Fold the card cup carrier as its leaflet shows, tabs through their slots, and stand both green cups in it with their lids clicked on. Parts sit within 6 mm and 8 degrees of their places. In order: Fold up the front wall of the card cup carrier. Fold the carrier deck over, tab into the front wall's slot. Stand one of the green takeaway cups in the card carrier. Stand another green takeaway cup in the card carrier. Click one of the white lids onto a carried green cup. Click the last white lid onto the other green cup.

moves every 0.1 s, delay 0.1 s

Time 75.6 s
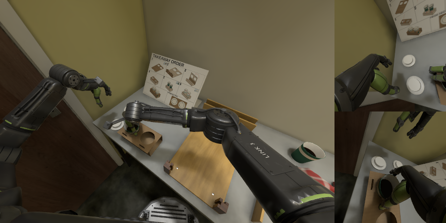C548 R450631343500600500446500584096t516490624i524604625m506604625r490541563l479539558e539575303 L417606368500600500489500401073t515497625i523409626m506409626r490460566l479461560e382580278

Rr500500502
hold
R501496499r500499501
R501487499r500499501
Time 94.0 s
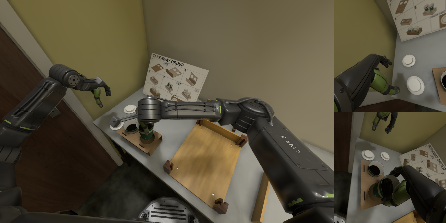C548 R472610330500600500463499593069t515505625i524588625m506589625r490542558l478541552e559567306 L417606368500600500489500401073t515497625i523409626m506409626r490460566l479461560e382580278

R502510497 L505504491
R502522497 L509512484
R501528497 L508523484
R501528498500500500500e499512497 L506531488
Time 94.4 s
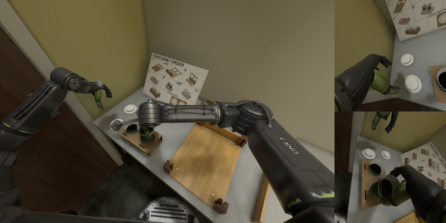C548 R472617329500600500463499593069t515505625i524588625m506589625r490542558l478541552e560572305 L419610364500600500489500401073t515497625i523409626m506409626r490460566l479461560e380581274

R501527499 L504537493
R501523500 L503539496
R501518499 L502539498
R501512499t501506500i499496500m500497500 L501538499501499501500
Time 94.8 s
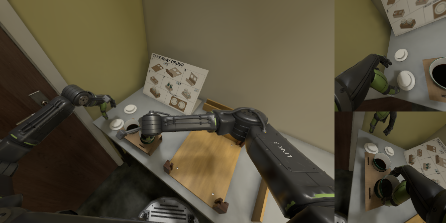C548 R472629329500600500463500593069t515505625i524588625m506589625r490542558l478541552e560577304 L421629361500600500489500401073t515497625i523409626m506409626r490460566l479461560e381587270

R501505498t500502500i500499500m500499500 L501531499
Rt500499500i500501500m500501500 L500521499500500500500
Rt499497500i500503500m500504500 L500510499
Rt500495500i500505500m500505500 L501502499
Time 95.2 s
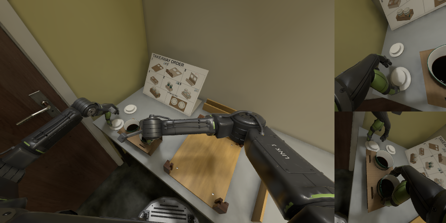C547 R472631329500600500463500593073t515503624i524589625m506591625r490542558l478541552e560578304 L420639361500600500490500401073t515497625i523409626m506409626r490460566l479461560e383591269

Rt500486499i500514500m500514500r500500502l500500502
R501497499t500488499i500511501l501498505
R501488499t500493499i499505500m500507500r500499506
R501476499i500502500l500500503
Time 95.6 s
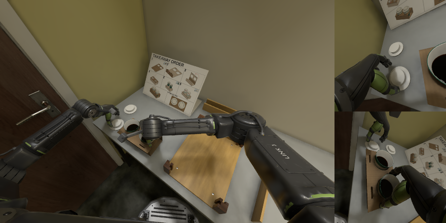C547 R472630329500600500463500593096t515490624i524602625m506604625r490542560l479540555e560577304 L421639361500600500490500401073t515497625i523409626m506409626r490460566l479461560e383591269

R502464499r500499505l500500502
R506458498500501500500i500502499r500500502l500500502e503476506
R519465496500503500500r500500502
R532475494500505500500t500499500i500501500m500501500
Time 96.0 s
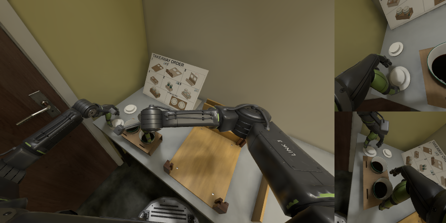C547 R474615329500600501464499593096t515490624i524603625m506604625r490540565l479540558e563569306 L421640361500600500490500401073t515497625i523409626m506409626r490460566l479461560e383591269

R543486492499506500500l500499501
R549491491500507500500i500501500
R551494490500508500500e542497488
R552494490499508500500t500499500m500501500e542495485
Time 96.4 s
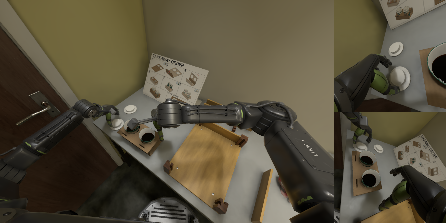C547 R493610326499600501474499597096t515489623i524605625m506605625r490540566l478539560e580568302 L421640361500600500490500401073t515497625i523409626m506409626r490460566l479461560e382591269

R551494491499508499500e542493483
R551494491500508499500
R551494491500507500500
R549495491500507500500
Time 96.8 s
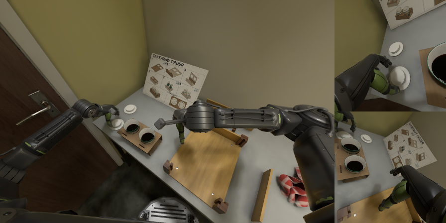C547 R516607322500600501486499599096t515488623i524605624m506606625r490540566l478539560e600565292 L420639361500600500490500401073t515497625i523409626m506409626r490460566l479461560e382591269

R540495492500506499500
R529496494499504499500
R515498497499502500500
R504499499500501500500
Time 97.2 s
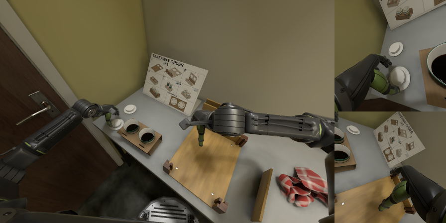C547 R531605320500600500494500600096t515488623i524605624m506606625r490540566l478539560e610564284 L420639361500600500490500401073t515497625i523409626m506409626r490460566l479461560e382591269

hold
R500499499
hold
hold
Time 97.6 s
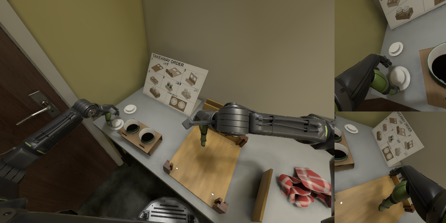C547 R531605320500600500494500600096t515488623i524605624m506606625r490540566l478539560e610564283 L420639361500600500490500401073t515497625i523409626m506409626r490460566l479461560e382591269

L502498499
L502498498
hold
hold
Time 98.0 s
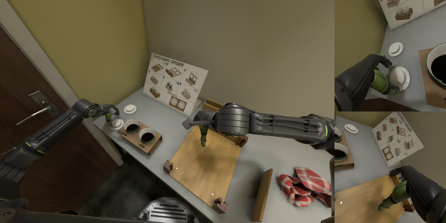C547 R531605320500600500494500600096t515488623i524605624m506606625r490540566l478539560e610564284 L421639361500600500490500401073t515497625i523409626m506409626r490460566l479461560e382591269

hold
L502508498
L503516496t500495500i500505500m500506500
L502519497t500489500i500511500m500512500
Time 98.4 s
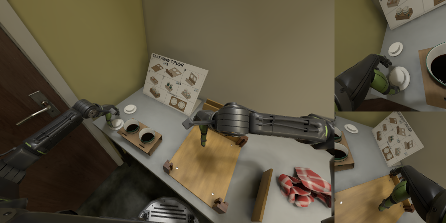C547 R531605320500600500494500600096t515488623i524605624m506606625r490540566l478539560e610564284 L421642361500600500490500401072t515496625i523409626m506409626r490460566l479461560e383592268

L501516499i500511500m500511500
L500509499t500497500i500504500m500505500
Lt500502500
Lt500497500i500501500m500502500r500500499l500500499
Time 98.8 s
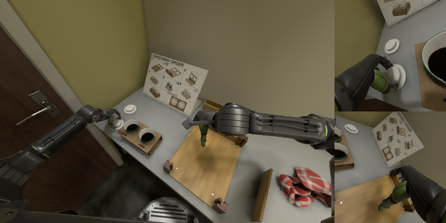C547 R531605320500600500494500600096t515488623i524605624m506606625r490540566l478539560e609564284 L421647361500600500490500401055t515489625i524419626m506420625r490460566l479461560e384594268

Lt500493499i500503499m500504499r500500497l501500497
hold
Lt500493499i500504499m500505499r500500497l501500497
L501501498t500493500i500504500r500500497
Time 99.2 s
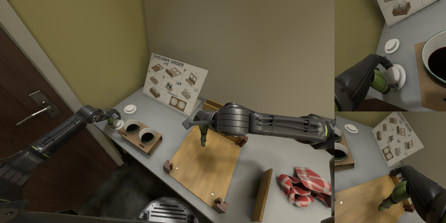C547 R531605320500600500494500600096t515488623i524605624m506606625r490540566l478539560e609564284 L421647361500600500490500401053t515488624i524420625m506421625r490460563l479461557e384594268

Lt500492500l500500498
Lr500500497l500500498
L500500498
L500496498r500499498l500499498
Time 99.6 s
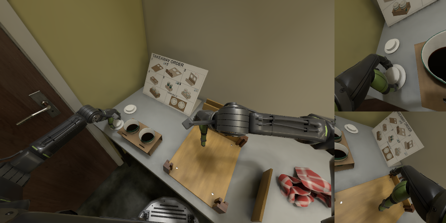C547 R531605320500600500494500600096t515488623i524605624m506606625r490540566l478539560e609564284 L421647361500600500490500401052t515488624i524421625m506421625r490460560l479461554e384594268

L501490498
L501482499
L501478499t501493500m500504500r500499499l500499499
L500484499
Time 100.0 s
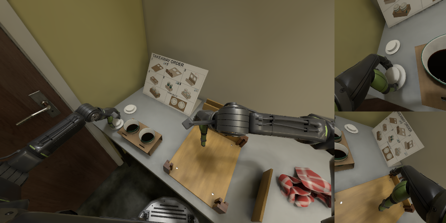C547 R531605320500600500494500600096t515488623i524605624m506606625r490540566l478539560e610564284 L421642360500600500490500401051t515487625i524421625m506422625r490459558l479460553e382592268

hold
hold
hold
hold
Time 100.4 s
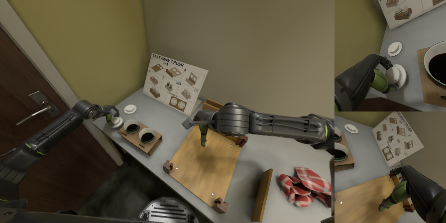C547 R531605320500600500494500600096t515488623i524605624m506606625r490540566l478539560e610564284 L421640360500600500490500401050t515487625i524421625m506422625r490459558l478459552e382591269

L501489499e498494503
L501479499
L501468499
L502462498
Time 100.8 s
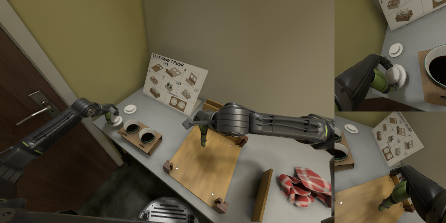C547 R531605320500600500494500600096t515488623i524605624m506606625r490540566l478539560e610564284 L421632360500600500490500401050t515486625i524421625m506422625r490459558l478459552e381588269

L506462495
L510468492t500495499r499499500
L518476487l500500501
L525484482500499500500
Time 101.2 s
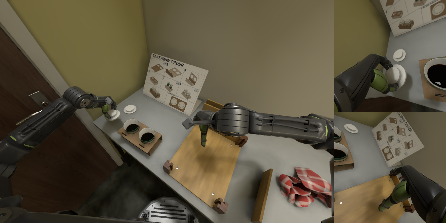C547 R531605320500600500494500600096t515488623i524605624m506606625r490540566l478539560e610564284 L426618357500600500490500401050t515487624i524422625m506422625r490458558l478459552e379584271

L532492477t500493499i500504500m500505499
L538497474
L540499472
L539500472t500494500i499502500m500504499r500500501
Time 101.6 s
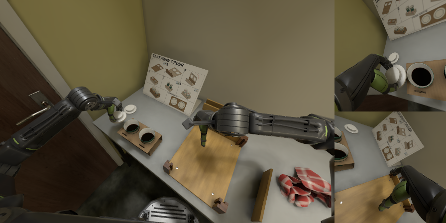C547 R531605320500600500494500600096t515488623i524605624m506606625r490540566l478539560e610564284 L439616348500600501491501400049t515487624i524423625m506423625r490458558l478459553e382588273

L539500472499499501500t500495500l501501501
L538500473m500503500r500501502
L531499478500500500500t500496500l501501501
L522499484i500501500l500500501
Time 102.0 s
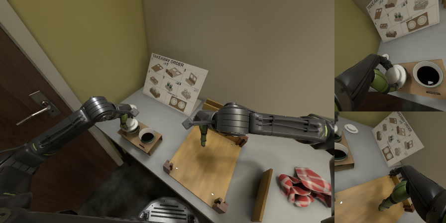C547 R531605320500600500494500600096t515488623i524605624m506606625r490540566l478539560e609564284 L456616335500600500492500400049t515487624i523423626m506423626r490459560l479460554e390594278

L511499491m500502499r500500501l500500501
Lr500500501
L500499499r500500501l501500501
Lr500500501
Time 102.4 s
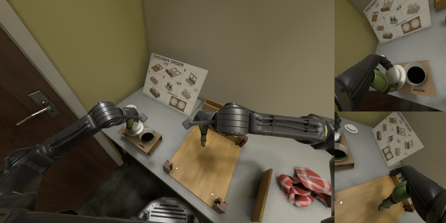C547 R531605320500600500494500600096t515488623i524605624m506606625r490540566l478539560e609564284 L459616333500600500492500400050t515487625i523422626m506423625r490459561l478460555e392595279

Lt500495500m500503500
Li500502500
Lr500500499
L500500500m500503499
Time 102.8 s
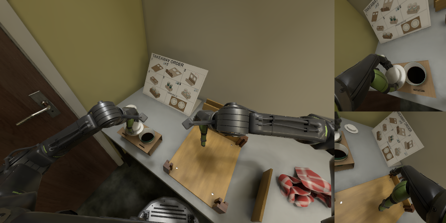C547 R531605320500600500494500600096t515488623i524605624m506606625r490540566l478539560e609564284 L459616333500600500492500400050t515487625i523422626m506423626r490459561l479460556e392595279

hold
Lt500496499i500501499
Lr500500501
Li500501500m500502500
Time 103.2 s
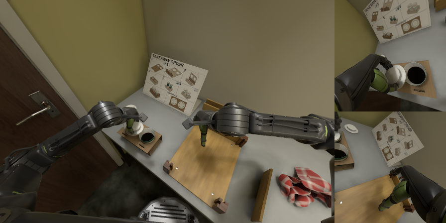C547 R531605320500600500494500600096t515488623i524605624m506606625r490540566l478539560e609564284 L459617334500600500492500400050t515487624i523422625m506423625r490459561l479460555e392595279

L503500498t500493499i500502500m500503499
L509501496t500492500i500503500r500500499l500500499
L517502494t500493500m500504499r500500498
L524503492l500500498e519508512
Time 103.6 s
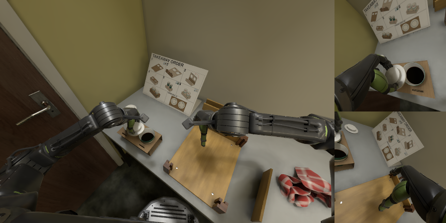C547 R531605320500600500494500600096t515488623i524605624m506606625r490540566l478539560e609564284 L462617333500600500492500400049t515487624i524422625m506423625r490459561l479460555e395597281

L527505491t500494500e521509513
L524506492t500495500i500502500e520509510
L516507495m500503500l501500500
L507508497l501500501
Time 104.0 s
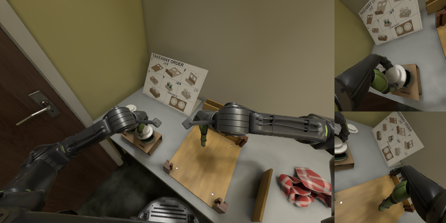C547 R531605320500600500494500600096t515488623i524605624m506606625r490540566l478539560e609564284 L472620330500600500492500400050t515487625i524422625m506423625r490459560l478460554e402601285

L501507498r500500501
Ll500500501
Lt501491499m500505499
L500499499t501490499i499504500r500499499l500499499
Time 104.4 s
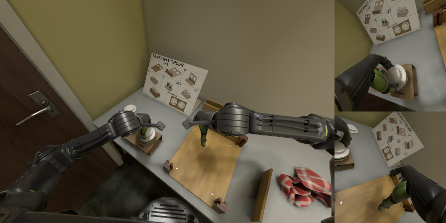C547 R531605320500600500494500600096t515488623i524605624m506606625r490540566l478539560e609564284 L473622329500600500492500400052t515488625i524422626m507422626r490459561l479460555e402602284

Lr500499498l500499498
L500501499r500499498
L500504500r500500498
L499508500
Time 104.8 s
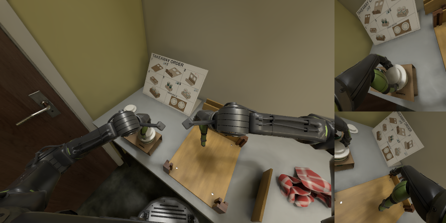C547 R531605320500600500494500600096t515488623i524605624m506606625r490540566l478539560e609564284 L473623329500600500492500400052t515488625i524421626m506422626r490458558l478459553e402602283

L499511500
L499514499
L499519499
L499521499
